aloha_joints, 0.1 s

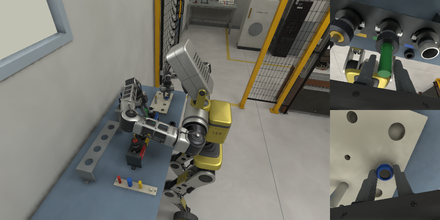R joints 107 98 -123 111 -98 76 -104, 302 -468 43, 0 0 -100, -88 -48 0, 32. L joints 103 3 -94 79 -55 96 -104, 352 -55 221, -37 1 -93, -2 -100 0, 34. Torso joints 391. Base. Camera 84 749 980, 14 -74 -66, -98 -21 3
[1.800, 0.051, -1.632, 1.383, -0.967, 1.668, -1.818, 0.31, 1.864, 1.717, -2.149, 1.939, -1.715, 1.318, -1.822, 0.29, 0.391, 0.000, 0.000, 0.000]

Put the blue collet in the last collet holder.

[1.809, 0.052, -1.624, 1.379, -0.960, 1.677, -1.815, 0.31, 1.868, 1.724, -2.135, 1.945, -1.712, 1.336, -1.823, 0.19, 0.392, 0.000, 0.000, 0.000]
